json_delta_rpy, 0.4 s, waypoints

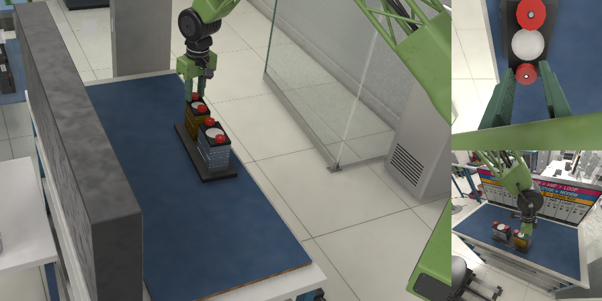R 926 -90 132, 0 0 -100, 28 96 0, 34. Base. Camera 181 993 973, 39 -68 -62, -83 -56 9

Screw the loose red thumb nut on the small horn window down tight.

{"arm": {"position": {"x": -0.1, "y": -0.2, "z": 0.0}, "grip": 0.01}, "base": {"forward": 0.1, "left": 0.0, "turn_left": 0.0}}
